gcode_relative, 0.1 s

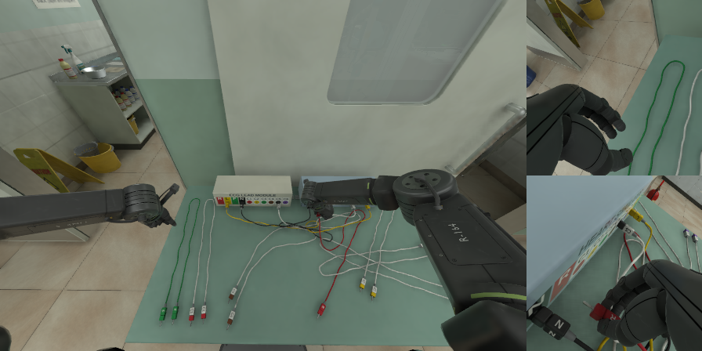R 553 -235 44, 16 14 -98, 2 -99 -14, 8, tips 13 29 104, 20 49 105, 6 49 105, -9 35 47, -18 35 42. L 434 310 172, 1 -30 -95, -48 -84 26, 19, tips 12 -23 104, 20 -55 105, 5 -55 106, -8 -34 55, -18 -33 50. Base. Camera 135 1 696, 70 0 -71, 1 -100 0

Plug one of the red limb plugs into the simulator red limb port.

T1 G91 G1 X5.9 Y0.3 Z-0.1 A0.0 B0.0 C0.0 S0.0
T2 G91 G1 X0.0 Y0.0 Z0.0 A0.0 B0.0 C0.0 S19.4
